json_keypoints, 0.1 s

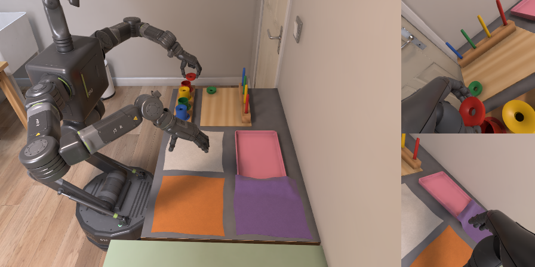R 531 -261 212, 0 0 -100, 97 26 0, 96, tips 15 -12 123, 21 106 124, 4 106 125, -13 107 122, -28 104 102. L 428 366 122, 0 0 -100, -99 -17 0, 48, tips 15 -15 124, 24 -77 125, 6 -77 125, -10 -43 56, -22 -42 51. Base. Camera 696 -934 891, -13 73 -67, 99 14 -4
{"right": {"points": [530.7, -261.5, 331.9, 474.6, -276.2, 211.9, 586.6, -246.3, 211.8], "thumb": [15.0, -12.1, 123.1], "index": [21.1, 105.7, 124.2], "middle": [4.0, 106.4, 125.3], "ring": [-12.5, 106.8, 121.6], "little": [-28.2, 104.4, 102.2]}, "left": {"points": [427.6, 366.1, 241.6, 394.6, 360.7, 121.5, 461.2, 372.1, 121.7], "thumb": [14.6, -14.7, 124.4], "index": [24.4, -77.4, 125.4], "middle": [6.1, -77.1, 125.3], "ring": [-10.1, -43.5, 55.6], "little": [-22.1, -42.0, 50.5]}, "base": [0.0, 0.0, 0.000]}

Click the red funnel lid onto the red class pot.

{"right": {"points": [530.0, -261.5, 332.3, 473.9, -276.3, 212.3, 585.9, -246.4, 212.3], "thumb": [14.9, -12.0, 123.1], "index": [21.1, 105.6, 124.3], "middle": [3.9, 106.3, 125.3], "ring": [-12.6, 106.7, 121.6], "little": [-28.2, 104.3, 102.2]}, "left": {"points": [404.2, 373.5, 229.8, 378.0, 369.1, 109.8, 430.2, 378.1, 109.8], "thumb": [18.1, -48.9, 116.2], "index": [21.7, -59.7, 122.4], "middle": [5.7, -61.2, 120.4], "ring": [-10.2, -43.7, 55.5], "little": [-21.7, -42.1, 50.4]}, "base": [0.0, -0.2, 0.000]}
